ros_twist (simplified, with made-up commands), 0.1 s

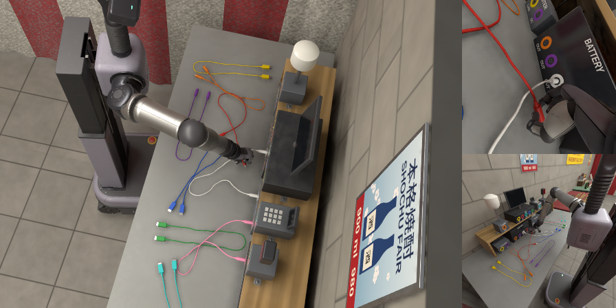R 504 -208 18, 6 -17 -98, 94 34 0, 2, tips 15 28 90, 15 47 91, 5 38 53, -8 35 48. Base. Camera 324 -1004 1816, 6 42 -91, 100 0 7

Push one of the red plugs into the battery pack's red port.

twist: {linear: {x: -0.007, y: -0.004, z: 0.076}, angular: {x: -0.26, y: -0.21, z: 1.05}}
gripper: {position: 0.000}
thumb: {thumb_x: 0.000, thumb_y: 0.000, thumb_z: 0.000}
index: {index_x: 0.000, index_y: 0.000, index_z: 0.000}
middle: {middle_x: 0.000, middle_y: 0.000, middle_z: 0.000}
ring: {ring_x: 0.000, ring_y: 0.000, ring_z: 0.000}
cmd_vel: {linear: {x: 0.000, y: 0.000}, angular: {z: 0.00}}
